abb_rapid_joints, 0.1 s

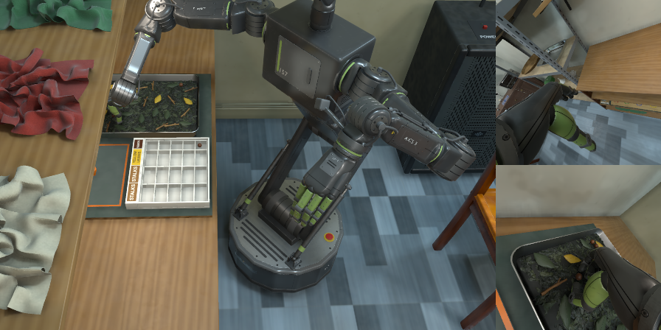R joints 84 54 -107 83 -120 94 -45, 484 -456 28, 0 -2 -100, -18 -98 2, 13, tips 17 27 106, 17 67 108, 6 43 74, -10 40 66, -21 39 60. L joints 111 71 -73 101 85 -93 29, 463 375 385, 0 0 -100, -100 0 0, 96, tips 15 12 123, 21 -106 124, 4 -106 125, -13 -107 122, -28 -104 102. Torso joints 443. Base. Camera 1019 697 1231, -47 -44 -77, -72 69 5
T_ROB_R: MoveAbsJ [83.7,53.8,-107.0,82.9,-119.6,93.9,-44.7], vmax, fine, tool0;
T_ROB_R: g_MoveTo 13.2;
T_ROB_R: Set_thumb [17.4,27.0,106.5];
T_ROB_R: Set_index [17.2,67.0,108.1];
T_ROB_R: Set_middle [6.5,43.3,73.9];
T_ROB_R: Set_ring [-9.9,40.1,65.9];
T_ROB_R: Set_little [-21.5,38.9,59.8];
T_ROB_L: MoveAbsJ [111.3,71.0,-73.3,100.7,85.4,-92.8,28.8], vmax, fine, tool0;
T_ROB_L: g_MoveTo 96.0;
T_ROB_L: Set_thumb [15.1,12.0,123.1];
T_ROB_L: Set_index [21.1,-105.7,124.2];
T_ROB_L: Set_middle [4.0,-106.2,125.3];
T_ROB_L: Set_ring [-12.5,-106.9,121.5];
T_ROB_L: Set_little [-28.1,-104.4,102.2];
Set_torso [443.4];
Set_base [0.0,0.0,0.0];

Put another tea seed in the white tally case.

T_ROB_R: MoveAbsJ [83.2,53.6,-107.1,82.5,-119.7,93.4,-44.5], vmax, fine, tool0;
T_ROB_R: g_MoveTo 13.6;
T_ROB_R: Set_thumb [17.6,27.0,106.8];
T_ROB_R: Set_index [17.2,67.6,108.0];
T_ROB_R: Set_middle [6.5,43.4,73.5];
T_ROB_R: Set_ring [-9.9,40.5,65.4];
T_ROB_R: Set_little [-21.4,38.8,59.7];
Set_base [0.0,0.2,0.0];
